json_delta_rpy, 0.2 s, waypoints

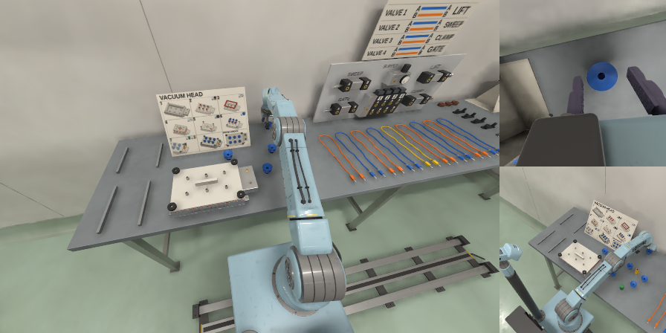R 844 -97 65, 41 1 -91, 1 -100 -1, 59. Base. Camera 17 168 624, 65 -14 -75, -21 -98 0

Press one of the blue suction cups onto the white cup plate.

{"arm": {"position": {"x": 0.0, "y": 0.0, "z": -0.1}}, "base": {"forward": 0.0, "left": 0.2, "turn_left": 0.0}}
